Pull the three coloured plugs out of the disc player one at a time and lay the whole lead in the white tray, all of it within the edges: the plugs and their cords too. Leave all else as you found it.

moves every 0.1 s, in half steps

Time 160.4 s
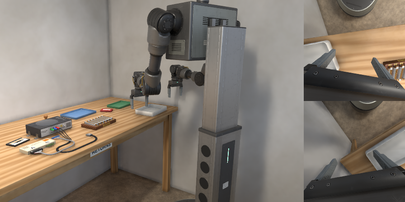C513 R545602732500600500420500440110e587556667 L476609666500600500420500440110e497558591

R500500500500500500460
R500500500500500500460 L490496495503494501500
R500500500500500500460 L475490487507484500500
R500500500500500500460 L459482476512474500500
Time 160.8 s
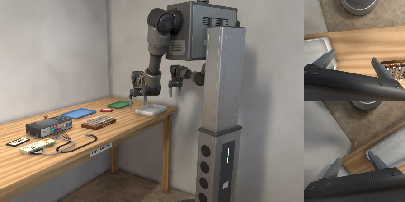C513 R545602732500600500420500440074e587556667 L473607665500600503425502434110e496559590

R499498498500500500460 L447478469514468500500
R499498498500500500460 L437472460515464502500
R499500498500500500469 L430468452517460504500
R500500500 L426464443518458505500
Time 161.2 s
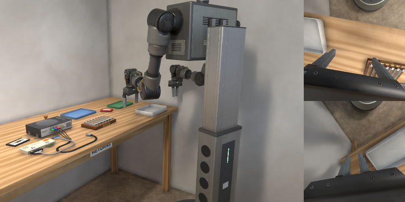C513 R545602732500600500420500440022e587556667 L460601656496599515444510417110e495562581

L421460434519456507500
L418454426519456507500
L417450418518454510500
L422448414516456511500
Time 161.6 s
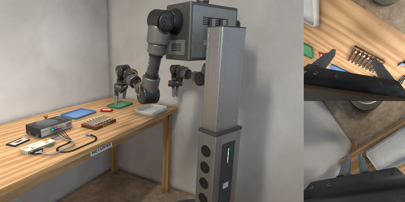C513 R545602732500600500420500440022e587556667 L443591640484596525472519406110e493565568

L425444412517458513500
L435444416516462514500
L444446419513466513500
L454450427512472511500
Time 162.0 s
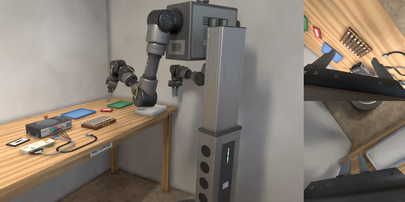C513 R545602732500600500420500440022e587556667 L432581625470591529493528404110e489566554

L464454435512476511500
L476468454508482509500
L489486479
hold
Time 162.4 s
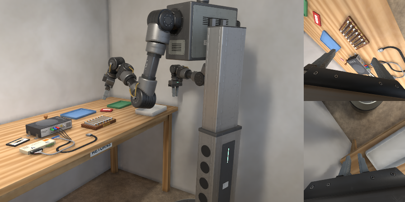C513 R545601732500600500420500440022e587556667 L427574615461587530503534406110e487566546

hold
hold
hold
B500500501
B500500505
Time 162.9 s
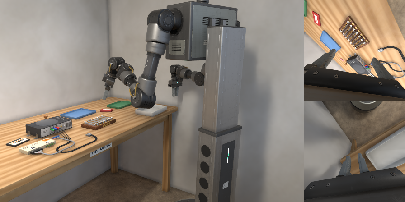C513 R545602732500600500420500440022e587556667 L426574615461587529503533406110e487566546

B501500511
B501500518
B501500523
L499500498 B501500528
